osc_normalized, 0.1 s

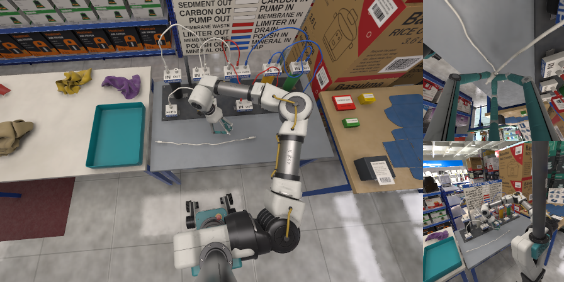R 532 -158 872, -16 -43 -89, 54 -79 29, 6, tips 0 -14 199, 3 6 196, -5 5 197. Base. Camera 156 -13 1740, 35 -6 -93, -16 -99 0

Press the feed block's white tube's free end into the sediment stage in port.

[0.022, -0.055, -0.042, 0.045, 0.025, 0.077, 0.68, 0.000, 0.000, 0.000, 0.000, 0.000, 0.000, 0.000, 0.000, 0.000, 0.000, 0.000, 0.000]
